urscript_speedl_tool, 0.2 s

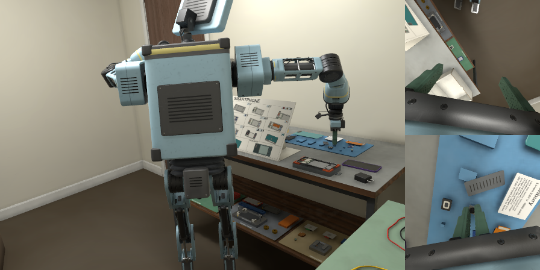R 636 582 1621, 0 100 1, 32 -1 95, 10. L -210 249 1816, 0 100 0, -100 0 4, 110. Base. Camera 613, -2 29 96, 100 9 0

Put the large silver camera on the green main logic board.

speedl(in_tool([0.002, -0.055, -0.087, 0.00, 0.00, 0.00]), a=5) # right
rq_move(237) # right
speedl(in_tool([0.000, 0.000, 0.000, 0.00, 0.00, 0.00]), a=5) # left
rq_move(0) # left
set_base([0.000, 0.000, 0.00])
